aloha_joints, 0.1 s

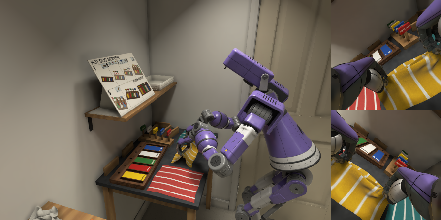R joints 60 11 -49 107 9 -91 41, 500 28 75, 0 0 -100, 98 20 0, 0, tips 18 48 120, 18 62 125, 4 56 126, -12 53 122. L joints 50 43 -39 124 19 -90 59, 473 190 69, -1 0 -100, -98 -20 1, 0, tips 17 -55 117, 20 -66 126, 4 -65 124, -13 -61 121. Torso joints 424. Base. Camera -46 1255 792, 49 -80 -34, -86 -52 -2
[0.871, 0.758, -0.674, 2.162, 0.324, -1.565, 1.030, 0.00, 0.017, -0.055, 0.117, 0.020, -0.066, 0.126, 0.004, -0.065, 0.124, -0.013, -0.061, 0.121, 1.041, 0.185, -0.857, 1.863, 0.150, -1.592, 0.717, 0.00, 0.018, 0.048, 0.120, 0.018, 0.062, 0.125, 0.004, 0.056, 0.126, -0.012, 0.053, 0.122, 0.424, 0.000, 0.000, 0.000]

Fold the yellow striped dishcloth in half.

[0.914, 0.759, -0.650, 2.197, 0.372, -1.634, 1.019, 0.00, 0.020, -0.073, 0.106, 0.020, -0.042, 0.116, 0.004, -0.057, 0.121, -0.013, -0.061, 0.121, 1.100, 0.202, -0.877, 1.881, 0.206, -1.625, 0.753, 0.00, 0.020, 0.073, 0.105, 0.020, 0.041, 0.116, 0.005, 0.042, 0.118, -0.012, 0.053, 0.122, 0.423, 0.000, 0.000, 0.000]
